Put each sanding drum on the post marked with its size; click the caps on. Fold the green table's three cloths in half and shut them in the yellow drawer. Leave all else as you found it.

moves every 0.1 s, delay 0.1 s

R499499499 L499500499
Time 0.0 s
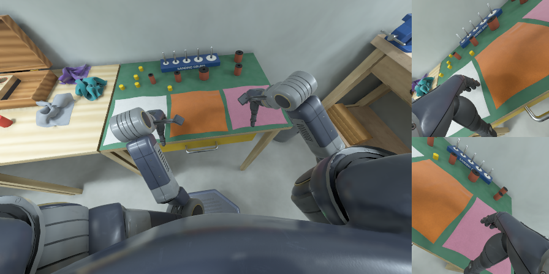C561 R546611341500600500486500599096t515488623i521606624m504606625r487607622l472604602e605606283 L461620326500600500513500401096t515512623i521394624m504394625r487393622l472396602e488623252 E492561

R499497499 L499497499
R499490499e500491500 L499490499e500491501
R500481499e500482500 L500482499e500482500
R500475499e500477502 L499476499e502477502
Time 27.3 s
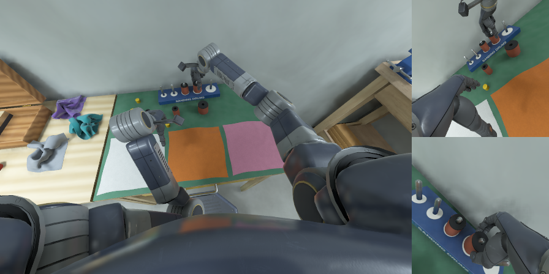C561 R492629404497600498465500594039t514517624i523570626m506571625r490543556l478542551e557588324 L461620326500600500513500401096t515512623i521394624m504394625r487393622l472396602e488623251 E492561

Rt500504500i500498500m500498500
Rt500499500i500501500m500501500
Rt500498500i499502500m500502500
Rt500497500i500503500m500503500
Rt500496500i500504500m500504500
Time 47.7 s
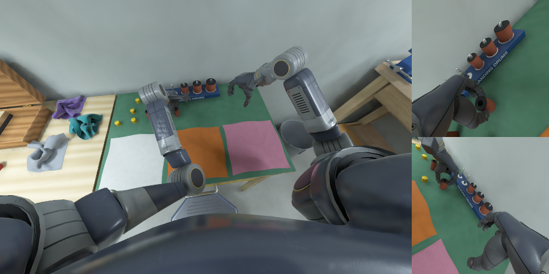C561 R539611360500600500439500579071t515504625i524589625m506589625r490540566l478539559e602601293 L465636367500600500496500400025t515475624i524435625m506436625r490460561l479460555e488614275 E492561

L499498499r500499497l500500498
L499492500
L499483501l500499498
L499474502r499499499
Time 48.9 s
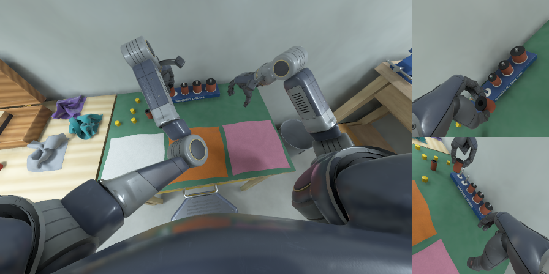C561 R539611360500600500439500579071t515504625i524589625m506589625r490540566l478539559e602600294 L463608377500600500496500400025t516475624i524435625m506436625r490457556l478458551e489596293 E492561

L492499540501501499500t502483496i498508498m499509497
L493502533t502481495i498509498
L495506523t502480494m500510496e488488512
L497510512501500500500i499510497
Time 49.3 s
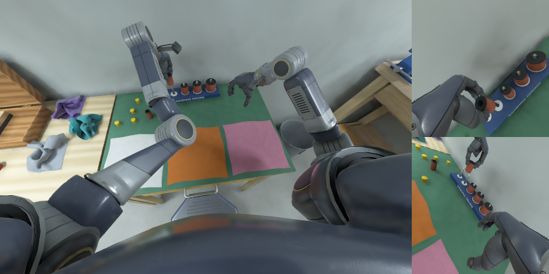C561 R539611360500600500439500579071t515504625i524589625m506589625r490540566l478539559e603600293 L460608394500600499495499400024t516475624i523435625m506437625r490457556l478458551e481587302 E492561

L499511503
L500508499t501484496i499509498m499508497
Lt501487497i499507498m499507497
hold
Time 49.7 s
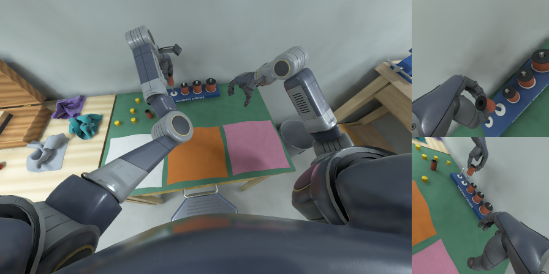C561 R539611360500600500439500579071t515504625i524589625m506589625r490540566l478539559e603600293 L459612397500600499495499400024t516474624i524435625m506437625r490457556l478458551e480587303 E492561

hold
L500502499499500499500
L500504500
L499506500499500499500
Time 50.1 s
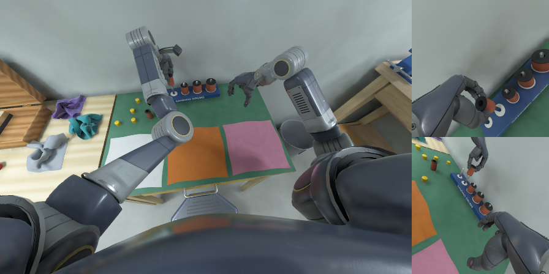C561 R539611360500600500439500579071t515504625i524589625m506589625r490540566l478539559e602600293 L460612397501600499495499400024t516475624i524435625m506437625r490457556l478458551e479587303 E492561

L499508499
L499510499
L499511499
L499512498
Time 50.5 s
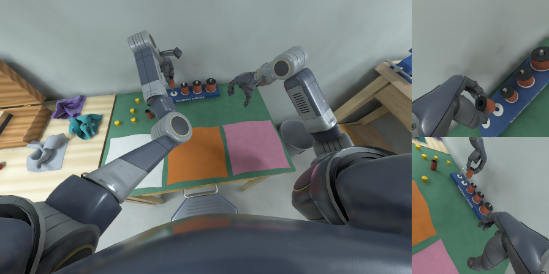C561 R539611360500600500439500579071t515504625i524589625m506589625r490540566l478539559e603600293 L460616398501600498495498400025t516475624i524435625m506436625r490457556l478458551e479588303 E492561

L499511498
L500511499
L500512499
L499512499
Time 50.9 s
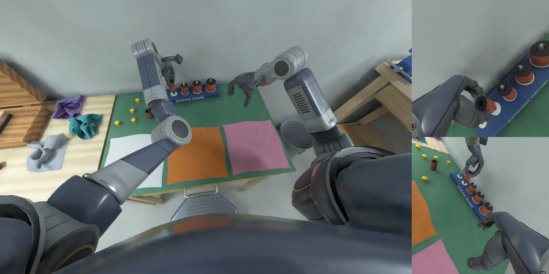C561 R539611360500600500439500579071t515504625i524589625m506589625r490540566l478539559e603600293 L460622398501600498495498400025t516476624i524435625m506436625r490457556l478458551e478591302 E492561

L499511499
L499509498
L499507499
L499506499500500500500
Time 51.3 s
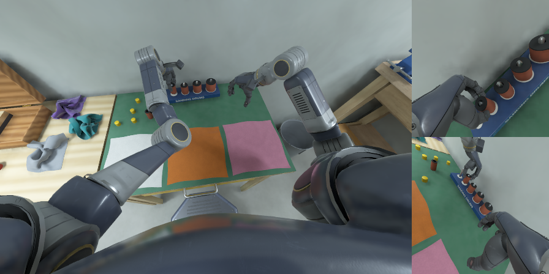C561 R539611360500600500439500579071t515504625i524589625m506589625r490540566l478539559e603600293 L460627398501600498495498400025t516476624i524435625m506436625r490457556l478458551e478593301 E492561

L499504498
hold
L500500499
hold
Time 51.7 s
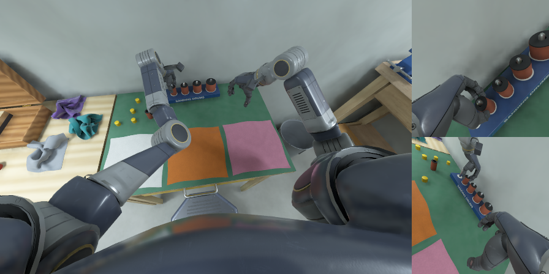C561 R539611360500600500439500579071t515504625i524589625m506589625r490540566l478539559e603600293 L460629398501600498495498400025t516476624i524435625m506436625r490457556l478458551e478594301 E492561

L499499499
Lt500489498i499505499m500505499
Lt500496499i500502499m500502499
Lt500501500i500499500m500499500
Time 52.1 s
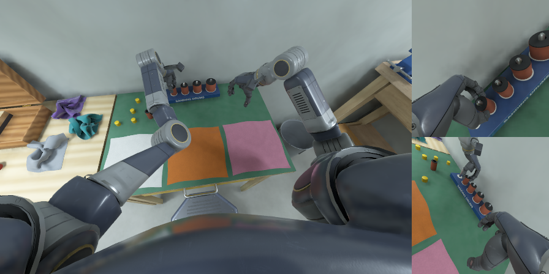C561 R539611360500600500439500579071t515504625i524589625m506589625r490540566l478539559e603600293 L460629398501600498495498400026t516476624i524435625m506436625r490457556l478458551e477594301 E492561

Lt500502500i500498500m500498500
Lt500503500i500497500m500497500
Lt500504500i500496500m500496500
Lt500509500i500489500m500488500r500501502l501502502
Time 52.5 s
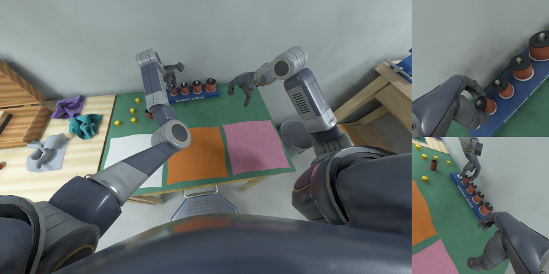C561 R539611360500600500439500579071t515504625i524589625m506589625r490540566l478539559e603600293 L460629398501600498495498400031t516478624i524432625m506434626r490457556l478458551e477594301 E492561

Lt500506500r500502506l500501503
Lt500503500r500502506l501502506
Li499498500r500501502
Lr500500502l500500503
